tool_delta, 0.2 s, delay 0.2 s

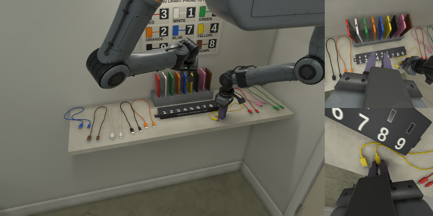R 310 722 1012, -1 100 0, 63 0 78, 12. L 112 499 1028, 5 79 62, 100 0 -8, 21. Base. Camera 1514, 1 56 83, 100 -1 0

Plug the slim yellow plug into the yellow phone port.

R501500486500501500488 L500500500 B500500500
